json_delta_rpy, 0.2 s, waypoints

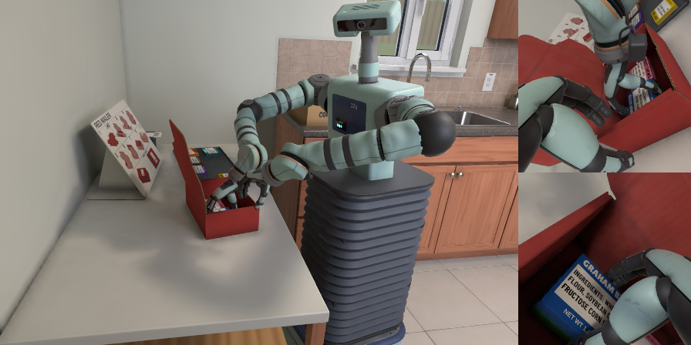R 558 49 828, 0 0 -100, 100 0 0, 69, tips 13 -1 105, 17 80 106, 3 81 105. L 522 180 937, 18 -19 -96, -33 91 -24, 40, tips 13 -13 105, 18 -66 105, 4 -66 106. Base. Camera 860 999 1359, -38 -85 -36, -92 39 5

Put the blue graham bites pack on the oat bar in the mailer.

{"right": {"position": {"x": -0.3, "y": 0.6, "z": 1.8}, "grip": 0.88, "thumb": {"thumb_x": 0.1, "thumb_y": -0.7, "thumb_z": 0.0}, "index": {"index_x": 0.0, "index_y": 0.5, "index_z": 0.0}, "middle": {"middle_x": 0.0, "middle_y": 0.8, "middle_z": 0.0}}, "left": {"position": {"x": 0.5, "y": -0.5, "z": 1.2}, "rotation": {"roll": 0.0, "pitch": 0.0, "yaw": 0.5}, "grip": 0.48, "thumb": {"thumb_x": -0.1, "thumb_y": -1.6, "thumb_z": 0.0}, "index": {"index_x": 0.0, "index_y": 1.1, "index_z": 0.5}, "middle": {"middle_x": 0.0, "middle_y": 2.1, "middle_z": 0.0}}, "base": {"forward": 0.1, "left": -0.1, "turn_left": 0.0}}
